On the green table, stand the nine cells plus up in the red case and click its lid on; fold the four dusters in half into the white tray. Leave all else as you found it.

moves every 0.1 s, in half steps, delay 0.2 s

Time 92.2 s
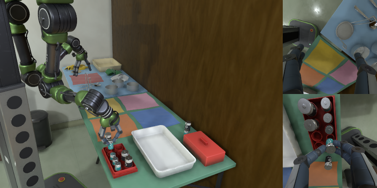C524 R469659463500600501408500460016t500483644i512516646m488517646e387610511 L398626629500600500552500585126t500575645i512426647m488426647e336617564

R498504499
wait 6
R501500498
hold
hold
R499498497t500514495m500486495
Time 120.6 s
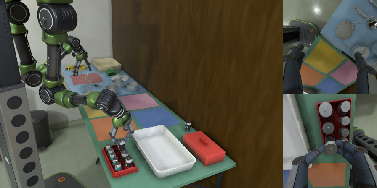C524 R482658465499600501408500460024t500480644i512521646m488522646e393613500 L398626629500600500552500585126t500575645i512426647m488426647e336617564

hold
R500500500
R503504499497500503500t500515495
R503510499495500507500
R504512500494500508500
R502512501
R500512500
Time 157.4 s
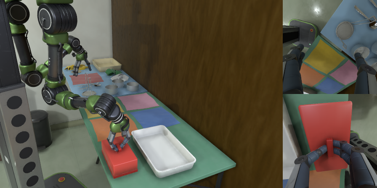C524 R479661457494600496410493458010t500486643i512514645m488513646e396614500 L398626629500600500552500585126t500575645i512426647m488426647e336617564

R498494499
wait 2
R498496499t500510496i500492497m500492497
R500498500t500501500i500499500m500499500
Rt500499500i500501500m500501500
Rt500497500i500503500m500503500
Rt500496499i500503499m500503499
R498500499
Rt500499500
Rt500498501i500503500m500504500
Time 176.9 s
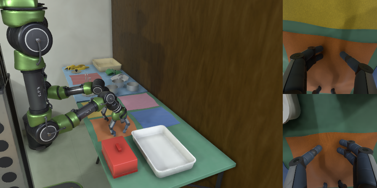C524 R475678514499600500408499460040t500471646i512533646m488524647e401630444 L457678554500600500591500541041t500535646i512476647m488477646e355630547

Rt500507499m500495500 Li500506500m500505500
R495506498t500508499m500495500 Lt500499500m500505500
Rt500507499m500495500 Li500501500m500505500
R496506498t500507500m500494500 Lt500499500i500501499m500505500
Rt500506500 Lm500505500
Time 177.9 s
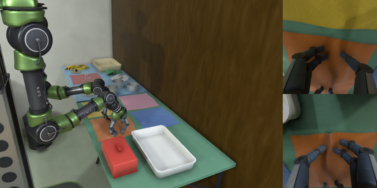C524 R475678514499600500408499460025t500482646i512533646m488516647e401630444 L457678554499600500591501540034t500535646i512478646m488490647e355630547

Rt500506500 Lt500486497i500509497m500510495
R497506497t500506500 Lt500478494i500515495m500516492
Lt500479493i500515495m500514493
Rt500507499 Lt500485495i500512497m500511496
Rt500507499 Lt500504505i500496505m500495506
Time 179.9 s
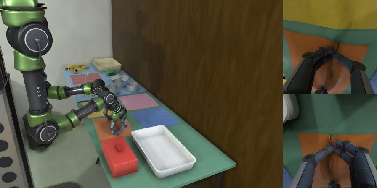C524 R474679514498600500408498460000t500503642i512519644m488513646e401630444 L457679554499600500591501540000t500513642i512500644m488501644e355630547

L498506499t500486494i500510495
Ri500494499 Lm500512494
hold
Rt500514491 L498504499
Rt500515491m500482494
Ri500494498
hold
L498506499
Ri500493498
hold
L498504499
hold
hold
R498504499
L498506499
hold
hold
Rm500481493 L498504499
hold
R500506500
hold
hold
R500504500 L498506499
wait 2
Rt500511493i500496498m500485494 Lt500489496i500506497m500507496
Rt500491501i500504501m500500499 Lt500502500i500490502m500490501
Rt500470503i500514502m500515500 Lt500518503i500472504m500477503
Rt500465503i500517503m500522501 Lt500523503i500466503m500471503
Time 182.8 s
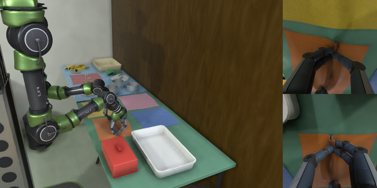C524 R474679514498600500408498460000t500502643i512519644m488513646e401630444 L457679554499600500591501540000t500513642i512499644m488500644e355630547

R498502499t500470502i500516502m500525501 Lt500526503i500465502m500470502
Rt500471500i500512501m500521500 Lt500523502i500470501m500468501
Rt500477500i500510501m500515500 L497508501t500520501i500476500m500472499
Rt500485500m500512500 Lt500518501i500482500m500478499
Rt500493500 Lt500516501m500485499
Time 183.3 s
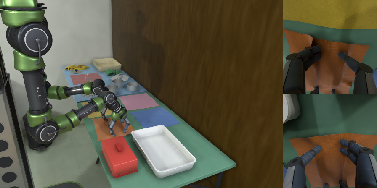C524 R475678514499600500408499460058t500461645i512535646m488536646e401630444 L457679554499600500591501540053t500533644i512462646m488463646e355630547

Rt500507500i500497500m500497500 Lt500507501i500494500m500494500
Rt500518498i500489498m500486499 L501506503t500494500i500507501m500510501
Rt500526496i500483497m500480498 L501504503t500484497i500515500m500520500
Rt500524495i500482496m500482497 L499502502t500479495i500520499m500524499
R498502499t500514497i500487498m500488498 Li500519498
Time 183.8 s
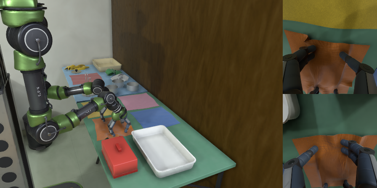C524 R474679514499600499408499460043t500469643i512529645m488529645e401631444 L457679554499600500592501540054t500530644i512459646m488459646e355630547

Rt500504501i500492500m500494500 L500502500t500515503i500504500m500497501
Rt500482505i500516503m500515503 L500504500t500521505i500496501m500491502
Ri500521503 L500506500i500493502
Rt500483502i500523502m500515502 Lt500511502i500494502m500493501
R498504499t500487501i500517501m500510501 Lt500510502i500494502m500494501
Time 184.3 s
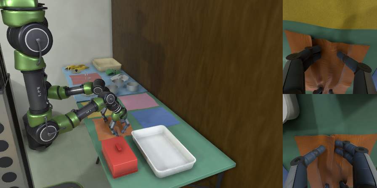C524 R474679514499600500408499460038t500473644i512528646m488528646e401630444 L457679554499600500591501540045t500530644i512468646m488468646e356630547

Rt500490501i500512501m500507501 Lt500510502m500494501
Rt500492501 Lt500511501i500493501m500494501
Rm500506501 L496510498t500511501i500492501
Rt500494501i500505500 Lt500511501
Ri500504500m500506500 Lt500512501i500491501
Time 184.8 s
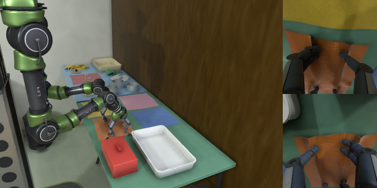C524 R475678514499600500408499460058t500462645i512540647m488535647e401630444 L457678554499600500592501540050t500533645i512467646m488465647e355630547

Ri500503500 Lt500512501
R498504499i500502500 Lt500512501i500491501
Rt500497501i500500501 L498508499t500510501
Ri500499501 L498506499i500491501
Ri500497501 L498504499
Rt500498500i500496500
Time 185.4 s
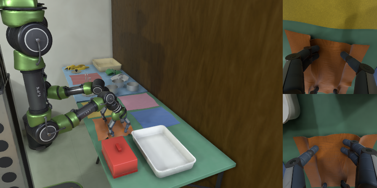C524 R474678514499600500408499460060t500462646i512541647m488536646e401630444 L457678554499600500591501540056t500537646i512464647m488464647e355630547

Rm500505501 L499504502
Rt500499500i500495499
Ri500495499 Li500494500
Ri500495499 Lm500498500
Rt500499500 Lt500508500
Ri500499500 Li500495500
Rt500499500m500504501 Li500496501
Rt500499500 Lm500499500
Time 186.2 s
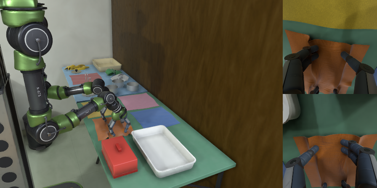C524 R475678514499600500408499460056t500462646i512535646m488536647e401631444 L457678554499600500591501540057t500537646i512463647m488463647e355630547

Rt500500499i500501500 Lt500507501
Rt500501500m500502500 Li500497501
Rt500505500i500495500m500496500 Li500497500m500499500
Rt500511500i500495500m500489499
Rm500488499
R496506498t500505500i500495500m500494499 Lt500506500i500498500
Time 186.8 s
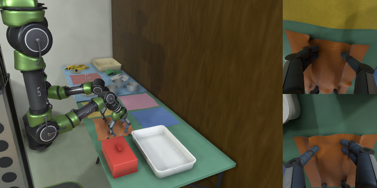C524 R475678514499600500408499460052t500465645i512532646m488535647e401630444 L457678554499600500591501540057t500537646i512463647m488464647e355630547

Rt500497500i500495500m500496500 Lm500499500
Rt500497500 Lm500499500
Rt500506499m500497500 Lm500501500
Rt500515497i500492498m500492498 Li500499500
Rt500523493i500486496m500486496 Lt500505500
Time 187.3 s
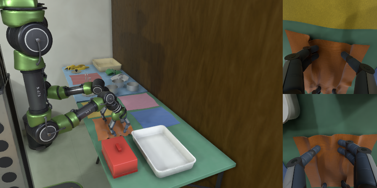C524 R474678514499600500408499460044t500467645i512528646m488526646e401630444 L457678554499600500591501540057t500538646i512463647m488464647e355630547

Rt500522493i500483495m500485495 Lm500499500
Rt500513496i500485497m500489497
R500502500t500487505i500508503m500510503 Lt500504501
R498498499t500483507 L500500500
R498498499m500513504 Li500500501
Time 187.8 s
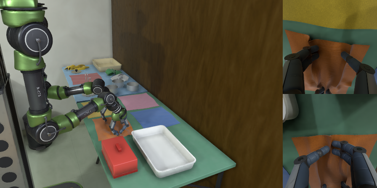C524 R474679514499600499408498460008t500489640i512514643m488513643e401631444 L457678554499600499591501540056t500537645i512463646m488464646e355630547

Rt500491503i500509503m500509503
Rt500492502i500507502m500506502
Rt500492501m500506501 Lt500503500
Rt500493501i500506501
Rt500494501 Li500500499
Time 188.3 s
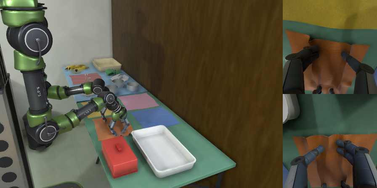C524 R474678514499600500408499460032t500475645i512524647m488524647e401630444 L457678554499600500591501540056t500538646i512464647m488465646e355630547

R496506498t500502501i500497501m500496501 L498502499
R493506497t500504500i500496500m500495500 L495502498t500502500
R489506495t500504500i500495500m500495500 L491502496
R485506494t500506500i500494500m500494500 L489504495
R485504494i500495500m500494500 L487504494
R484504493t500505500i500495500m500494500 L487504494t500499501
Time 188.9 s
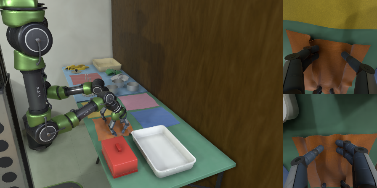C524 R473678514499600500408499460029t500476646i512521647m488522647e400630443 L456678554499600500591501540057t500539646i512465646m488465646e355630547

R484504493t500506500i500495500m500494500 L485504495i500499501m500499501
R482504492t500506500i500495500m500494500 L485504495t500497500
R482506492t500507499i500495500m500494500 L483506495t500496500
R482506492t500507499i500495500m500494500 L483506495t500494499
R482506490t500507499i500495500m500494500 L484504493i500496500m500496500
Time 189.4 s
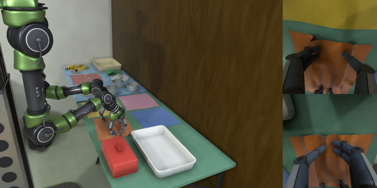C524 R471678513499600500408499460016t500480646i512514647m488513647e399630441 L454678553500600500592500540056t500540646i512467646m488467647e352630548

R482504490t500507499i500495500m500494500 L484506493t500495499
R484504491t500501499i500495500m500494500 L485504494i500494501m500494501
R487504494i500495500m500494500 Lm500494501
R491504496t500499500i500495500m500495500 Li500494501
Ri500496500 L494506499t500501500i500494501m500493500
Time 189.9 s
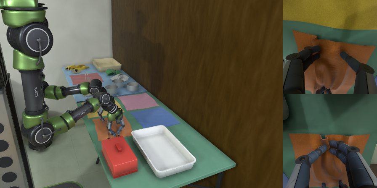C524 R469678512499600500408499460005t500484646i512506646m488505647e397630439 L452678552499600500591501540051t500535645i512467646m488467646e351630548

R496506498t500502500i500499500 Li500493501
Rt500511496i500493497m500493496 Lm500493501
Rt500519492i500488494m500487493
Rt500521490i500485492m500484491 Li500492501
hold
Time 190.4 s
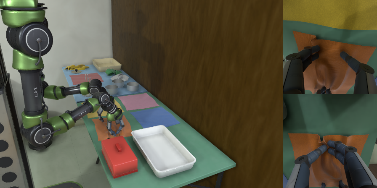C524 R468678512499600500408499460000t500486645i512502646m488500646e397630439 L452678552499600499591501540053t500535645i512467646m488464646e351630548

hold
Li500492502
hold
Lm500496501
Li500491501
L492504499m500497501
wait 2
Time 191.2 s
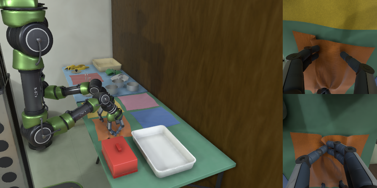C524 R468679512499600500409499460000t500488644i512500645m488499645e397630439 L452678552499600499591501540054t500536645i512466647m488463647e351630548

L495506498m500497500
hold
Lm500498500
L495504498i500492500
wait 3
L496504500i500494501
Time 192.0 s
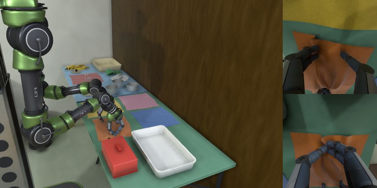C524 R468679512499600500409499460000t500488644i512500645m488499645e397630439 L452678552499600499592502540055t500536645i512463647m488464647e351630548

Li500495501
hold
Li500496501m500499500
hold
L496506498
Li500497501
L496504498
hold
Li500498500m500499500
hold
hold
hold
Li500499501
hold
L496504500
hold
Li500499501
hold
Li500500501
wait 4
Lm500499501
hold
L498504499
hold
hold
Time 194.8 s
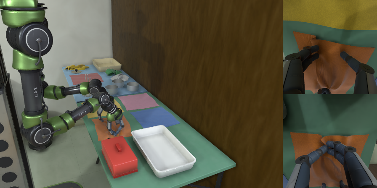C524 R468679512499600500409499460000t500488644i512500645m488499645e397630439 L452678552498600499591502540054t500536645i512464647m488465647e351630548

hold
Lm500499500
hold
Li500501500
hold
hold
Lm500499500
hold
hold
hold
hold
hold
Li500501500
hold
hold
hold
Lm500499500
hold
hold
hold
hold
hold
L498500499
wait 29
L500498500t500502501i500500501m500498500
L500496500t500504501i500496501m500495500
L500492500499500502500t500504500m500494500
Li500495500m500497500
L498494499
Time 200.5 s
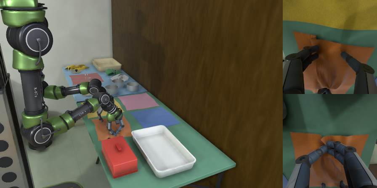C524 R468679512499600500409499460000t500488644i512500645m488499645e397630439 L452678552498600499591502540060t500539646i512463647m488461647e351630548

Li500499499m500501500
Li500501499
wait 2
L495500498t500495500i500505500m500505500
L491500496
L489500495t500495500i500505500m500505500
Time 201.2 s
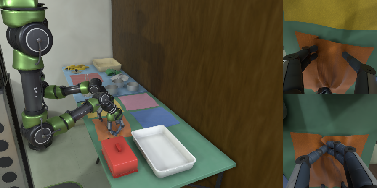C524 R468679512499600500409499460000t500488644i512500645m488499645e397630439 L452677552498600499591503540062t500540645i512461646m488461647e351630548

Lt500498500i500502500m500502500
L495500498t500491498i500507499m500507499
Lt500496500i500503500m500503500
Lt500490498i500508499m500508499
Lt500503501i500498500m500499500
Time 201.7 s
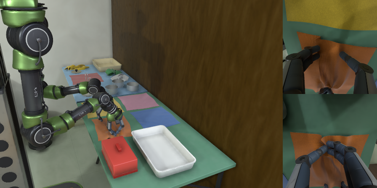C524 R468679512499600500408499460000t500488644i512500645m488499645e397630439 L450677551498600499591503540046t500531644i512468646m488468646e350630548

hold
Li500496501
hold
hold
hold
hold
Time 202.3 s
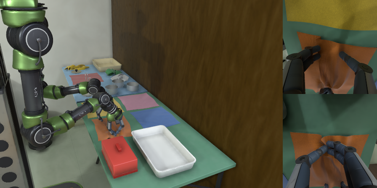C524 R468679512499600500408499460000t500488644i512500645m488499645e397630439 L450677551498600499591503540048t500533645i512467647m488468646e350630548

L498502499
hold
L498504499
hold
L500502500
L500502500
hold
L498504499
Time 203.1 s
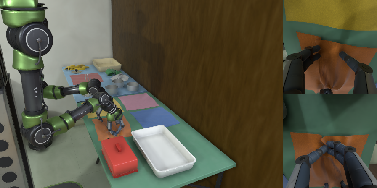C524 R468679512499600500408499460000t500488644i512500645m488499645e397630439 L450678551498600499591503540048t500533645i512467647m488468646e349630548

hold
Li500501500
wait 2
Lt500495500i500505500m500504500
hold
Lm500504500
L500504500t500495500i500505500m500504500
Lt500495500m500504500
Lt500495500i500505500m500504500
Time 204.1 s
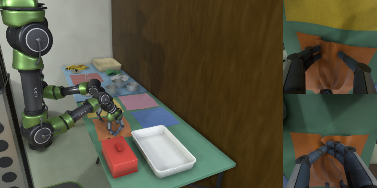C524 R468679512499600500408499460000t500488644i512500645m488499645e397630439 L450678551497600499591503540041t500528645i512469646m488472646e350630548

Lt500495500m500504500
Lt500495500m500504500
Lt500495500i500505500m500504500
Lt500495500i500501500m500504500
Lt500495500m500504500
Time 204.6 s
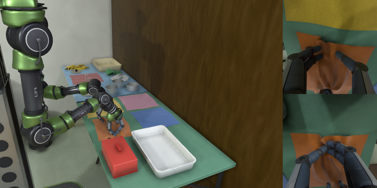C524 R468679512499600500408499460000t500488644i512500645m488499645e397630439 L450678551497600499591503540032t500522646i512470647m488476646e350630548

Lt500495500m500504500
Lt500495500m500504500
Lt500494500i500501500m500505500
Lt500494500i500501500m500505500
Lt500494500m500505500
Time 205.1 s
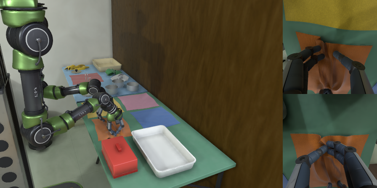C524 R468679512499600500408499460000t500488644i512500645m488499645e397630439 L450678551497600499591503540025t500516646i512469647m488480647e350630548

Lt500494499m500506499
Lt500493499m500506499
Lt500494499m500502499
Lt500495500
Lt500495500
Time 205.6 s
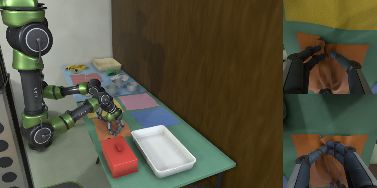C524 R468679512499600500408499460000t500488644i512500645m488499645e397630439 L450678551498600499591503540015t500509646i512470646m488483647e350630548

Lt500495500m500501500
Lt500497499i500503500m500503499
Lt500490495i500510499m500510497
Lt500484490i500516496m500517494
Lt500484489i500517495m500517493
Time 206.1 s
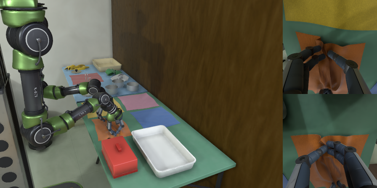C524 R468679512499600500409499460000t500488644i512500645m488499645e397630439 L450678551497600499591503540007t500501644i512471646m488483646e350630548

Lt500486491i500514496m500516494
hold
L496504498
L495504498
L493504497
L490504498
